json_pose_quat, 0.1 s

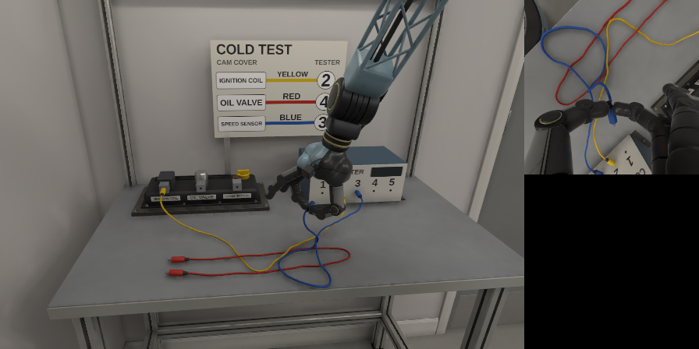R 712 -103 102, 25 14 -96, 91 29 28, 4, tips 0 -16 157, 30 94 176, 0 11 160, -30 94 176. Camera 162 384 498, 77 -50 -39, -54 -84 1
{"arm": {"position": [0.712, -0.103, 0.102], "rotation": [0.060, 0.579, 0.802, 0.131], "gripper": 0.004, "thumb": [0.000, -0.016, 0.157], "index": [0.030, 0.094, 0.176], "middle": [0.000, 0.011, 0.160], "ring": [-0.030, 0.094, 0.176]}}

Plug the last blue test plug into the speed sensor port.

{"arm": {"position": [0.768, -0.071, 0.102], "rotation": [0.055, 0.488, 0.854, 0.173], "gripper": 0.000, "thumb": [0.000, 0.002, 0.147], "middle": [0.000, -0.017, 0.139], "ring": [-0.030, 0.095, 0.176]}}
